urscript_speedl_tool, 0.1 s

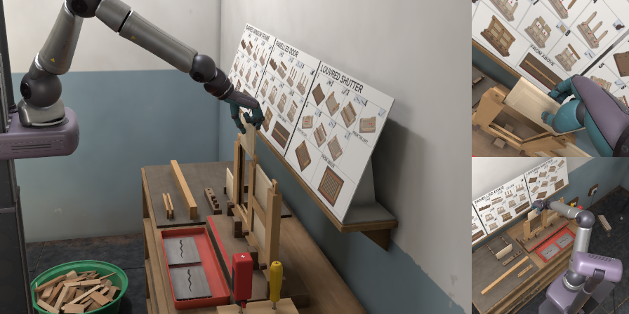R 46 496 1566, 13 99 5, 95 -14 29, 9, tips 16 37 124, 22 62 124, 3 61 123, -10 40 66, -21 39 59. Camera 1653, 1 35 94, 100 -3 0

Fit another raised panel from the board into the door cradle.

speedl(in_tool([0.004, -0.004, 0.022, 0.00, 0.00, 0.00]), a=5)
rq_move(255)
set_thumb([0.000, 0.000, 0.000])
set_index([0.000, 0.000, 0.000])
set_middle([0.000, 0.000, 0.000])
set_ring([0.000, 0.000, 0.000])
set_little([0.000, 0.000, 0.000])
